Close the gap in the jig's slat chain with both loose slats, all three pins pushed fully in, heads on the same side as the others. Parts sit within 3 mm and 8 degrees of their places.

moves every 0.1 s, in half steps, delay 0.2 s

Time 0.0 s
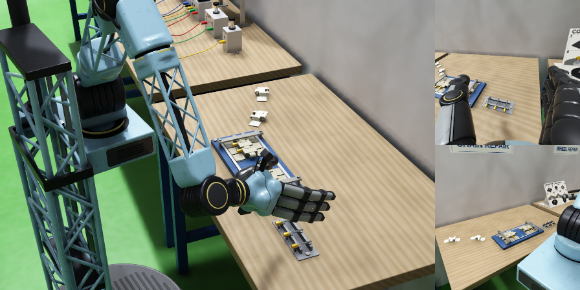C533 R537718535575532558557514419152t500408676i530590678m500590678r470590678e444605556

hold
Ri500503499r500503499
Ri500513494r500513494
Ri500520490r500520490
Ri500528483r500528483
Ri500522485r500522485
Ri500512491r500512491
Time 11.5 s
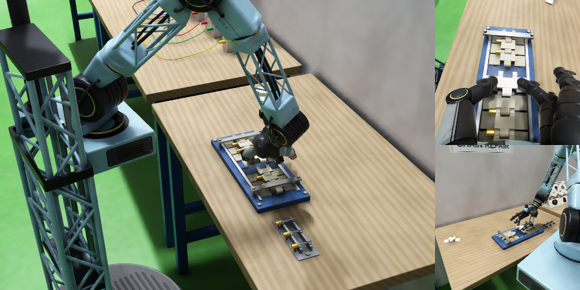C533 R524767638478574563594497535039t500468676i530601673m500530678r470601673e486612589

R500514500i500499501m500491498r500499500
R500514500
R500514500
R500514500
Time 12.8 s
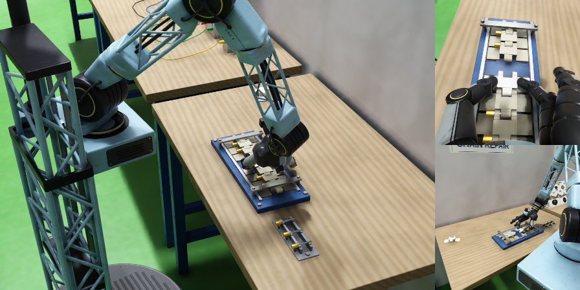C533 R524774638478574563594498535039t500468676i530599674m500530678r470600674e490617586

Rt500504499m500494498
Rt500501500i500500501m500498500r500500499
Rt500499500m500501500r500499500
Ri500499501
Rt500499500m500501500
Rt500498500m500501500
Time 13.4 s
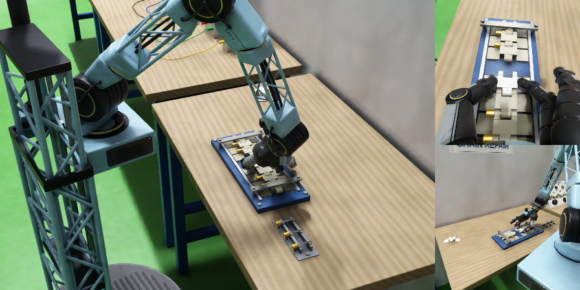C533 R524774638478574563594498535042t500467676i530599674m500532678r470600674e490617586

Rt500496500m500503500
Rt500492500i500509495m500506500r500508496
Rt500490500i500516490m500506500r500516490
Rt500491500i500518489r500519488
Rt500493500i500515490r500514490
Rt500495500i500510492r500510493
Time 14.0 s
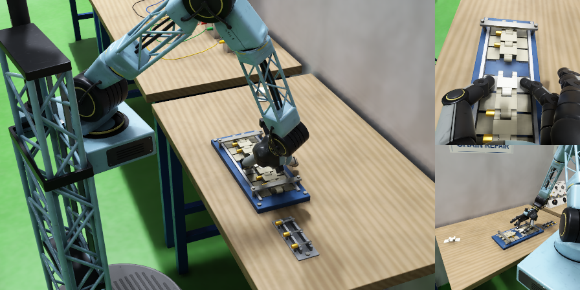C533 R524774638478574563594498535054t500460676i530610668m500537678r470610668e490617586

Rt500497500i500506495r500506495
Ri500505496
R499496502t500500501
R499472502t500501500i500502498
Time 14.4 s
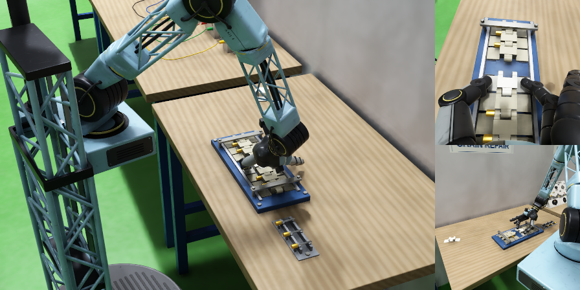C533 R524774638478574563594498535060t500455676i530621660m500538678r470624658e490617586

R501446506t500503500i500501499
R500426523500508500500t500504500
R500424546502516501500
R500446571503526500500
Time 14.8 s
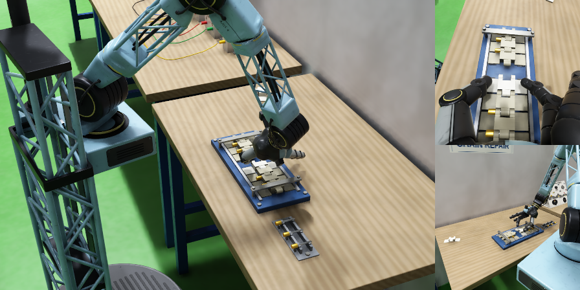C533 R524766639479574563594497534059t500456676i530624657m500538678r470625657e487613588

R502472592503534500500
R503488604504540501500
R503494604504542501500
R502500582504538498500
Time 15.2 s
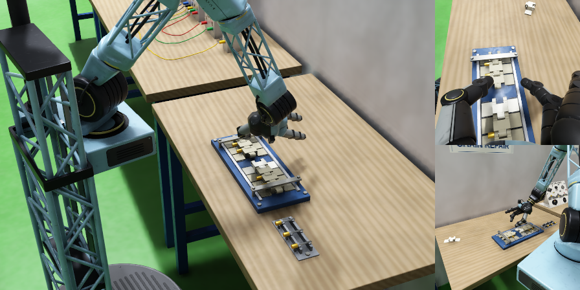C533 R525756655493574567599497513057t500459676i530625657m500539678r470625657e477603595

R502500562504530498500e498504480
R504500554504528498500e502510471
R505500552503526500500e505512474
R504500546501524498500e510514480
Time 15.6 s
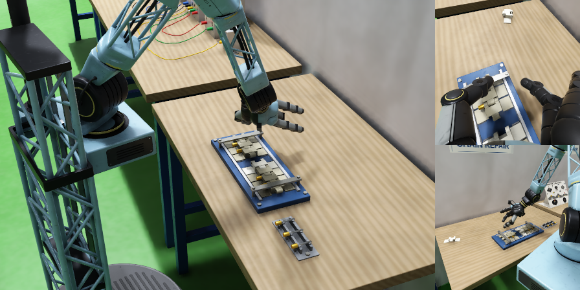C533 R526756672510572568599498488056t500459676i530625657m500539678r470625657e476602595

R508500542501522498500e512506504
R508500539503520500500e512496537
R509500540503518500500e508488565
R512500540501518498500e503482581
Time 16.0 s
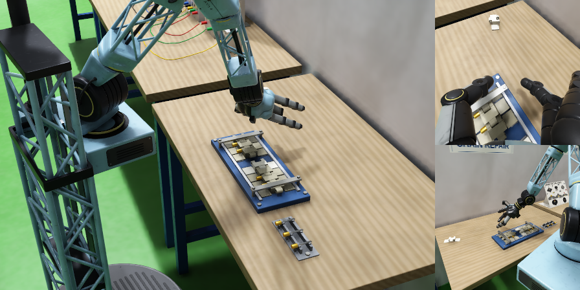C533 R528756682522572566596498471056t500459676i530625657m500539678r470625657e478604593

R513500543501522498500e503484588
R514500547501524498500e503486588
R516498551500524497500e500488588
R516498551500522497500e497492586
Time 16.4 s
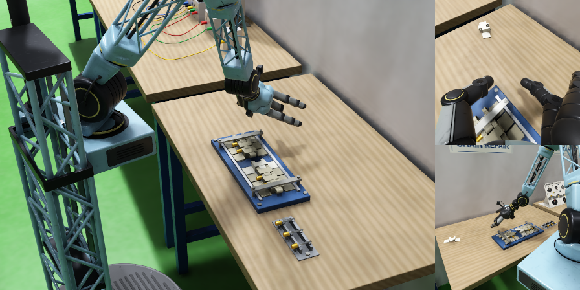C533 R530756691531571563590499457056t500459676i530625657m500539678r470625657e479601608

R509500537500518497500
R503498522501512498500
R500498513501508498500
R502498514501508498500
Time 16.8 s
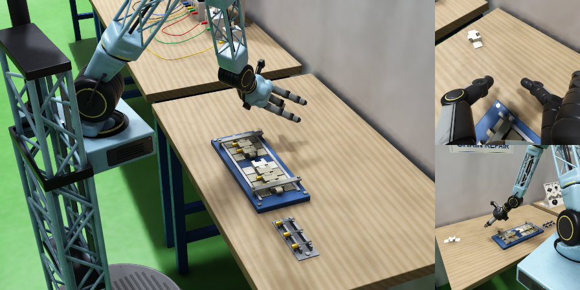C533 R533756700541570558583498445056t500459676i530625657m500539678r470625657e479600624

R499500517500508500500
R498500516498506499500
R499500514498506499500
R499500514500508500500
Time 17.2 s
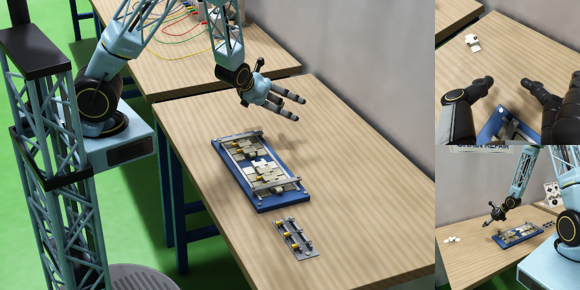C533 R533756703544570556580498440056t500459676i530625657m500539678r470625657e478599630

R501500516500508500500
R500500513500506500500
R499500514501506498500
R499502514500508500500e488498541
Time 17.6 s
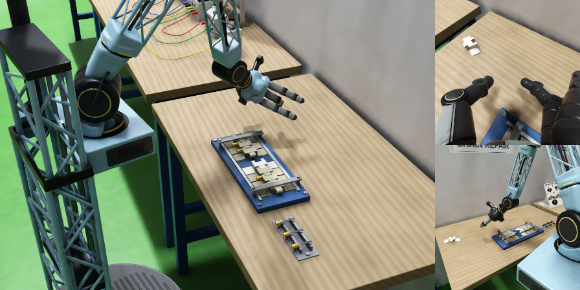C533 R533756706547570554577497436056t500459676i530625657m500539678r470625657e477599636

R499504514500508500500e478496561
R499500514500508500500e470494568
R499498514500508500500e466494567
R497498513498506499500e466496567
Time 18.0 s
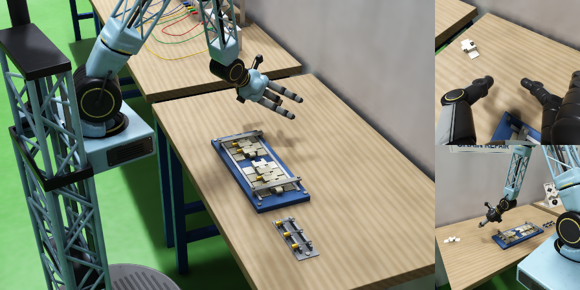C533 R533757709550570552574498432056t500459676i530625657m500539678r470625657e475598644

R496502512498506499500e466498567
R494502511500508500500e466500567
R495500509500508500500e463502565
R497496510500508497500e458502564
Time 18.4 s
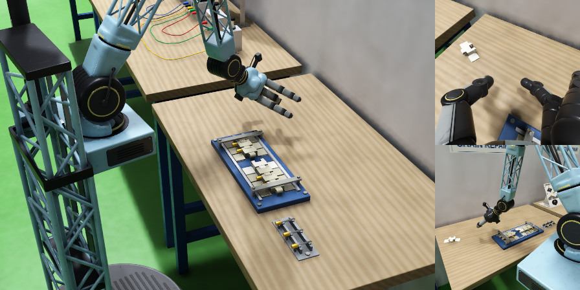C533 R533757712552570549570498429056t500459676i530625657m500539678r470625657e468597658

R496498512500506497500e458504561
R494504511500506500500e459508562
R495504509499508502500e458510564
R494500511500508500500e454510563
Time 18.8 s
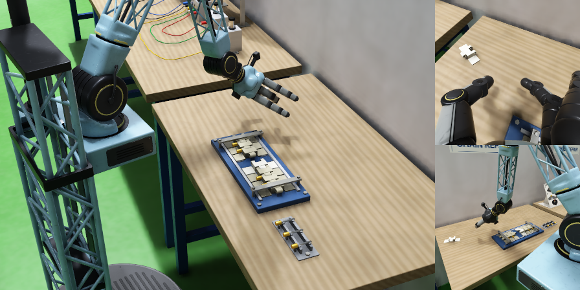C533 R532756714555569547567498426056t500459676i530625657m500539678r470625657e460598671

R496496512500508497500e451510560
R496500512500508497500e452514559
R495502509500508500500e456516557
R495504509500506500500e454518556
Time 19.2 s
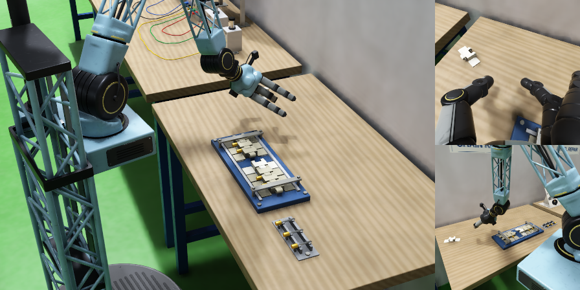C533 R531756716557569544563498422056t500459676i530625657m500539678r470625657e451600683

R496500512498506499500e453518554
R496498512500508497500e448518554
R497498510501508498500e451520550
R495502509500506500500e453522544
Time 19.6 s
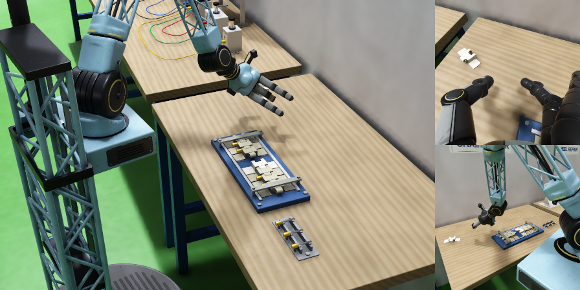C533 R530756718559569541559498419056t500459676i530625657m500539678r470625657e442603694

R495502509498506499500e454522543
R494500511498508499500e453522542
R496498512501508498500e453524542
R497500518501510498500e439534549
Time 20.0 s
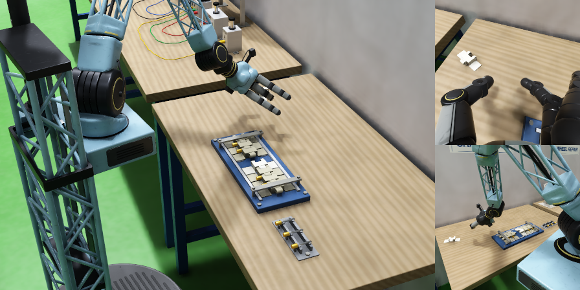C533 R530756720562569539555497417056t500459676i530625657m500539678r470625657e432607704

R498502526500514497500e419546561
R497500533500516497500e410554564
R497500536501518498500e412554558
R497500533500518500500e419552549
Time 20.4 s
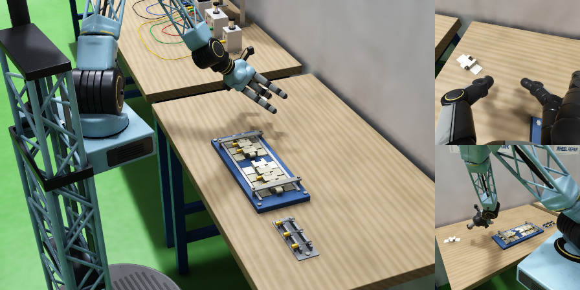C533 R529756725565568534548497412056t500459676i530625657m500539678r470625657e420614714

R497500533498518499500e427548539
R498502539500520497500e430548534
R501502564500528497500e423560537
R503502591500538497500e425566538
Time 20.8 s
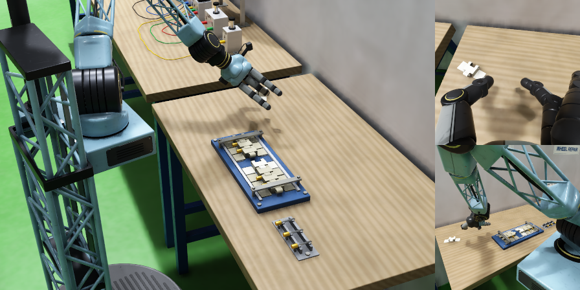C533 R529756732569568525536498407056t500459676i530625657m500539678r470625657e403624724

R505504608500542497500e450562535
R505512611500540497500e487552530
R510522614499540494500e518548532
R502540608500532497500e544542529
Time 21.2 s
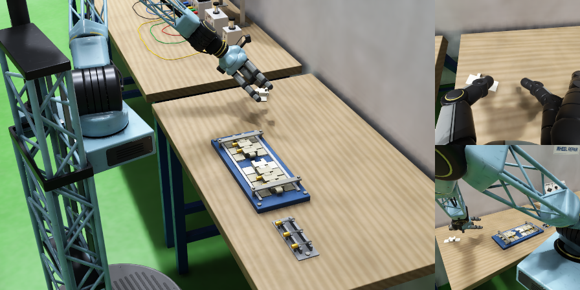C533 R530757749574567507511497401056t500459676i530625657m500539678r470625657e391635730

R506542573500518497500e544536524
R504540544e534528519
R501526521
hold
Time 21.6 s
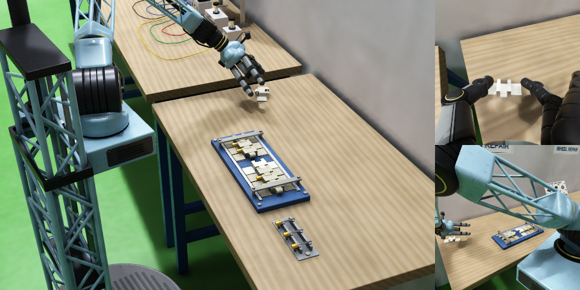C533 R531765769575565491491497400056t500459676i530625657m500539678r470624657e398644736

R500500500
hold
hold
R504520495500496500500
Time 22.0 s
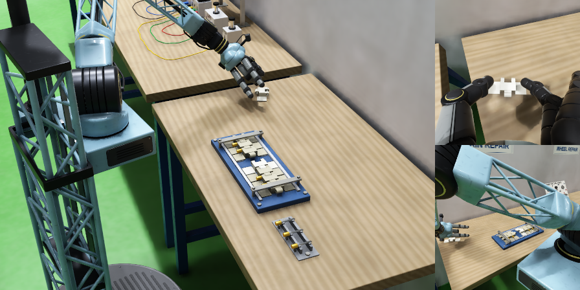C533 R531767770576565492491497400056t500459676i530625657m500539678r470624657e400646738

R506542492500494500500e509524512
R508550493e515528514
R504544495500498500500e513526513
R502532497e508520509
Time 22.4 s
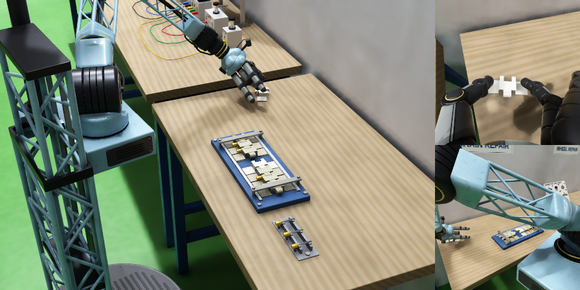C533 R532773770576565493494497400056t500459676i530625657m500539678r470624657e401649739

R500522500e508514506
R500510500
hold
hold
